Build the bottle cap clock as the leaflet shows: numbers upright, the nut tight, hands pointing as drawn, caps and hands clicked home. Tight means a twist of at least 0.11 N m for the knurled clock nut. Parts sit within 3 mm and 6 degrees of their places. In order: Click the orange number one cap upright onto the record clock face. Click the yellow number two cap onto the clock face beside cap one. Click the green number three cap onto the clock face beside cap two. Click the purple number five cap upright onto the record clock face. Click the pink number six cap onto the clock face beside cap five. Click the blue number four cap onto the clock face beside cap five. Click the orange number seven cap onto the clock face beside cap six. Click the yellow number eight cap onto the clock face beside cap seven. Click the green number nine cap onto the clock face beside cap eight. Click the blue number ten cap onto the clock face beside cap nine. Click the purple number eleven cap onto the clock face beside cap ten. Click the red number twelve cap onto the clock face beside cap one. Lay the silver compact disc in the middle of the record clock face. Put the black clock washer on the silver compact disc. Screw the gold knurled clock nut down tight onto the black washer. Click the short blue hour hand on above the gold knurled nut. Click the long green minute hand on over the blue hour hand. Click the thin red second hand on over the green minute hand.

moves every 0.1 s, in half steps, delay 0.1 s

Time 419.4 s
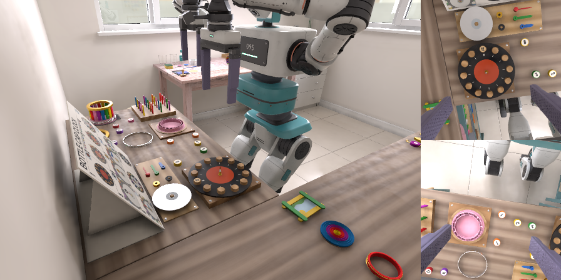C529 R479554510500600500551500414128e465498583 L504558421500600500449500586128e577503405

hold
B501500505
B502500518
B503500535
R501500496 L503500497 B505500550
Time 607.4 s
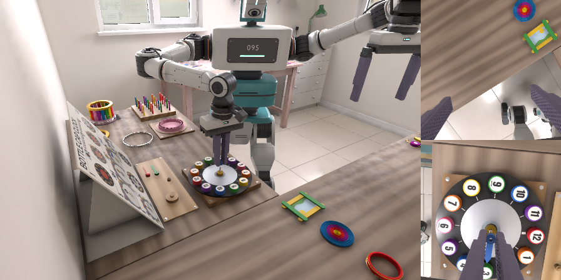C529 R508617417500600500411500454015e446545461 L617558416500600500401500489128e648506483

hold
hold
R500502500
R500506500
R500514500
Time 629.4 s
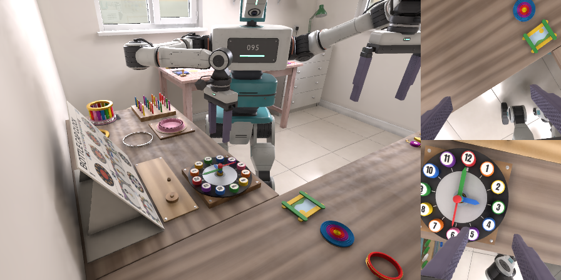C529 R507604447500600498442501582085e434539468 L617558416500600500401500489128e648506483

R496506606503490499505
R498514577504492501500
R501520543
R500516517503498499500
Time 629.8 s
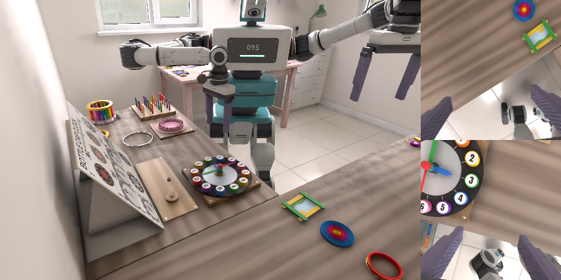C529 R506606464500600499438500578090e431540470 L617558416500600500401500489128e648506483

R500506504
hold
hold
hold
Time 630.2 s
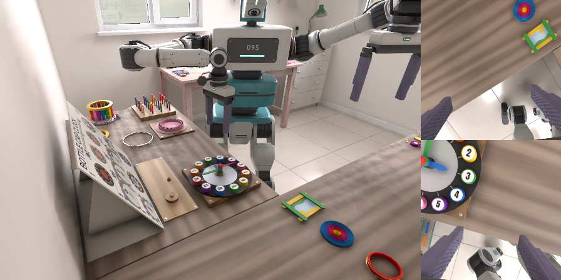C529 R506607464501600500437501578090e431541471 L617558416500600500401500489128e648506483

hold
hold
hold
hold
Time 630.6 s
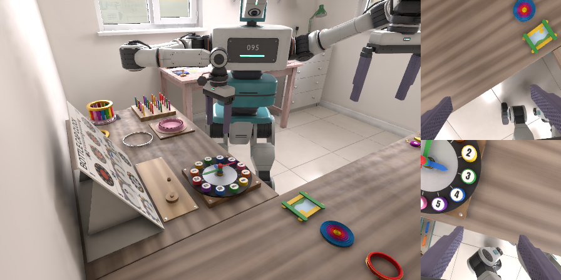C529 R506607464501600500437501578090e431541471 L617558416500600500401500489128e648506483

hold
hold
hold
hold
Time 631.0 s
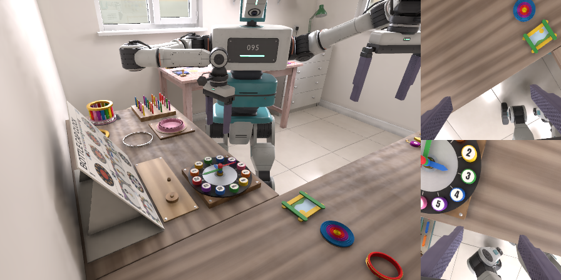C529 R506607464501600500437501578090e431541471 L617558416500600500401500489128e648506483

done
